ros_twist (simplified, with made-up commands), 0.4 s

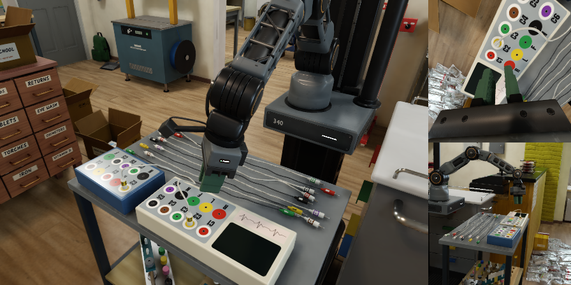R 653 19 1007, 15 -19 -97, -74 -67 2, 19. Base. Camera 1004 283 1372, -69 -50 -53, -59 81 1

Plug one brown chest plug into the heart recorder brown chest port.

twist: {linear: {x: -0.083, y: 0.089, z: 0.098}, angular: {x: 0.51, y: 0.40, z: -0.24}}
gripper: {position: 0.019}
cmd_vel: {linear: {x: 0.000, y: 0.000}, angular: {z: 0.000}}
